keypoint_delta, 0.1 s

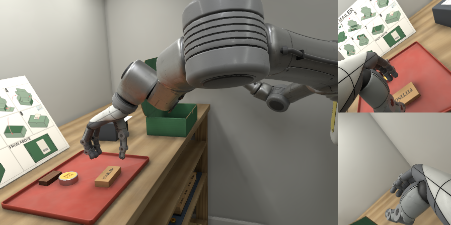R 16 188 1411, -80 27 -53, -55 0 83, 37, tips 14 25 134, 25 77 135, 6 78 135, -11 78 131. L -175 297 705, -1 100 1, 96 1 -26, 59, tips 12 -13 134, 25 -88 135, 7 -88 135, -11 -88 131. Base. Camera 1226, -1 26 97, 100 4 0

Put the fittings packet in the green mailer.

R500500500497500504502500496t500500500i500500500m500500500r500499500 L495518491500501503498501493t500500499i500500500m500500500r500499500 B500500500
